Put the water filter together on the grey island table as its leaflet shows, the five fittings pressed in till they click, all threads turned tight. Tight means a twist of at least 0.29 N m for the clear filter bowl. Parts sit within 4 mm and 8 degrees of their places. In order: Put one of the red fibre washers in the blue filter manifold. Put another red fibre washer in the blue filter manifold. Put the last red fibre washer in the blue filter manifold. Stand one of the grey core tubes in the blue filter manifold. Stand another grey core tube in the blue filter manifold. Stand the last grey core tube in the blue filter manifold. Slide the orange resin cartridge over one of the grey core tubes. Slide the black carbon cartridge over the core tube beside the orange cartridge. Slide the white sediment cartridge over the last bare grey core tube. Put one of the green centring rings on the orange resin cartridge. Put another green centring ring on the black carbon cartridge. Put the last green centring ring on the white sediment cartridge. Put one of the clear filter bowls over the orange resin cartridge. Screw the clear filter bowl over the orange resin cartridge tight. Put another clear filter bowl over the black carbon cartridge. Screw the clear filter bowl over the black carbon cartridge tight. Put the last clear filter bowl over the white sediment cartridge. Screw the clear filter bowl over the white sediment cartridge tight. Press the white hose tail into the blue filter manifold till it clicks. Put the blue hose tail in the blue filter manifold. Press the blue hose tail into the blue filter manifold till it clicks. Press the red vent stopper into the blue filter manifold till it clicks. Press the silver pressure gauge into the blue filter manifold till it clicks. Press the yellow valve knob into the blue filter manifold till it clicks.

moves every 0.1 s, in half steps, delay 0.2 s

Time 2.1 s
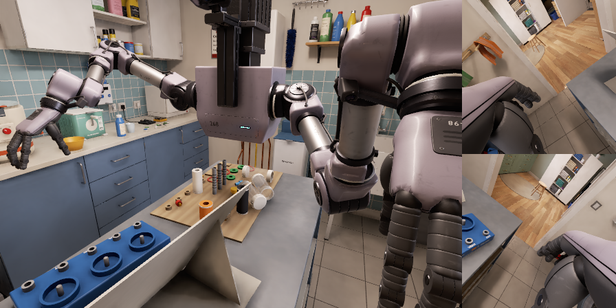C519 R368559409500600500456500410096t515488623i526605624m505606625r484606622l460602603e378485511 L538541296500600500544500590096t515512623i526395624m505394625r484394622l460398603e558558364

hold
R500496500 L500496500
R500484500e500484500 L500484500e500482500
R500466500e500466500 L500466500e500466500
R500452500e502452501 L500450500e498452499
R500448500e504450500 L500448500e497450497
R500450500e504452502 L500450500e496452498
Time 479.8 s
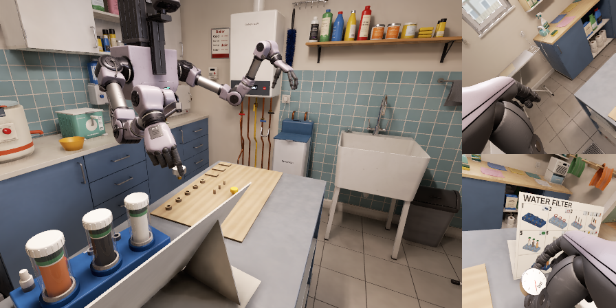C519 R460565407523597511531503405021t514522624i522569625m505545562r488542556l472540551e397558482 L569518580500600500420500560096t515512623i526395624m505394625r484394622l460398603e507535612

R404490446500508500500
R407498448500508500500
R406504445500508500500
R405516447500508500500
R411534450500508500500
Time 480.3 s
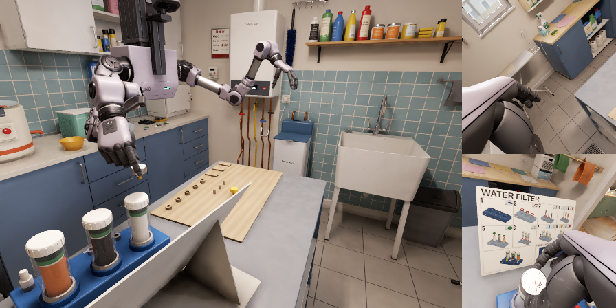C519 R436560393524597510525504403021t514522624i522569625m505545562r488542556l472540551e377555470 L569518580500600500420500560096t515512623i526395624m505394625r484394622l460398603e507535612

R420552454500508500500
R426570459500508500500
R435582465500506500500
R453592474500504500500
R467598480
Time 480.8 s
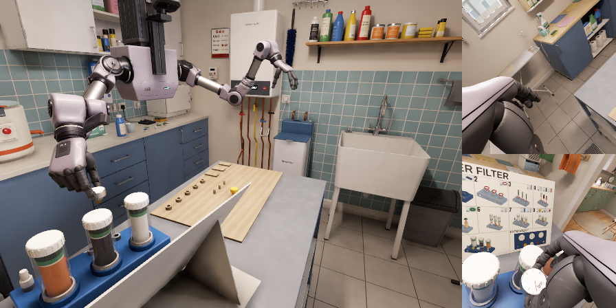C519 R414573381524597509518505402021t514522624i522569625m505545562r488542556l472540551e356552466 L569518580500600500420500560096t515512623i526395624m505394625r484394622l460398603e507535612

R482596492497502501500
R493586497
R500566500
R502542501
R502516501
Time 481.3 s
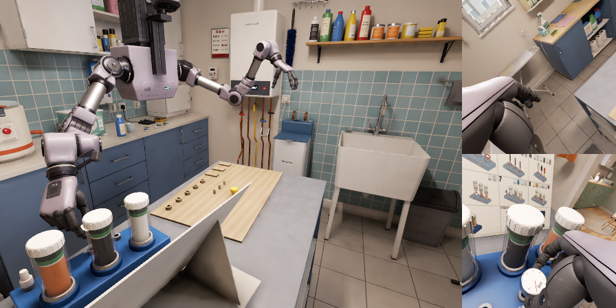C519 R407597377524597508516504401021t514522624i522569625m505545562r488542556l472540551e353556470 L569518580500600500420500560096t515512623i526395624m505394625r484394622l460398603e507535612

hold
hold
R500500500
R500502500
R501502498
R501504498499500497500
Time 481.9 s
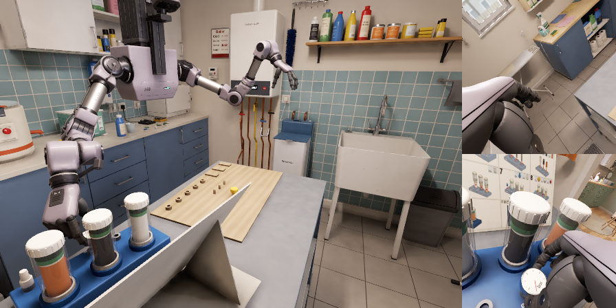C519 R408600378524597508516504401021t514522624i522569625m505545562r488542556l472540551e354558471 L569518580500600500420500560096t515512623i526395624m505394625r484394622l460398603e507535612

R501506498
R498510499
R501508498
R501508498
R500510500498500499500
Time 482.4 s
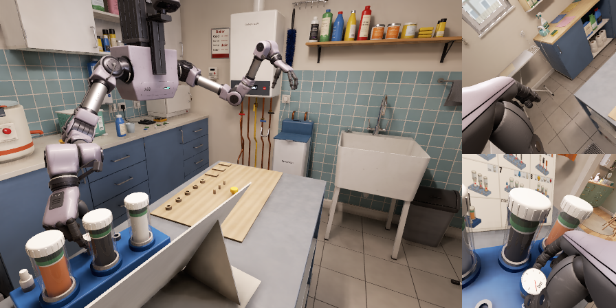C519 R408602377525596507516503401021t514522624i522569625m505545562r488542556l472540551e354558471 L569518580500600500420500560096t515512623i526395624m505394625r484394622l460398603e507535612

R500510500
R500512500
R500500500
Rt503522495i499483495r500501500l500501499
hold
